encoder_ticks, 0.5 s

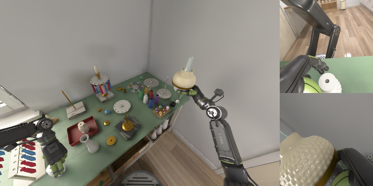R joints 8 27 6 110 -126 37 -116, 563 -252 291, 56 82 -11, 83 -56 0, 72, tips 15 5 124, 23 91 125, 6 93 125, -10 43 56, -22 41 51. L joints 61 82 -100 96 112 -86 -106, 186 438 67, -37 21 -90, 50 87 -1, 74, tips 15 -3 125, 24 -92 126, 7 -92 125, -10 -41 66, -21 -39 59. Torso joints 451. Base. Head 1 43. Camera 106 2 666, 73 1 -68, 1 -100 0
2141,2352,2121,3301,615,2466,732,72,15,5,124,23,91,125,6,93,125,-10,43,56,-22,41,51,2747,2984,916,3140,3321,1066,846,74,15,-3,125,24,-92,126,7,-92,125,-10,-41,66,-21,-39,59,451,0,0,2048,2056,2537

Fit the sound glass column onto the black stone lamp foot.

2141,2353,2122,3304,613,2467,734,57,21,61,107,20,60,122,7,62,118,-11,42,57,-22,41,51,2717,2955,906,3106,3320,1102,824,75,15,-2,125,24,-92,125,7,-92,125,-10,-40,66,-21,-39,60,452,0,0,2048,2055,2536
